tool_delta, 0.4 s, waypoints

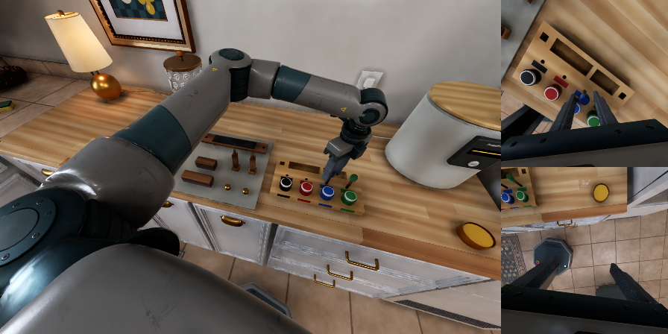R 524 278 -16, 0 100 0, 87 0 -50, 128. L 278 501 388, 0 100 0, 87 0 50, 42. Base. Head 30 50. Camera 1504, 0 77 64, 100 0 0

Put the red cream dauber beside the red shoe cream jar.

R500500500500500500500 L511492457 B500500500
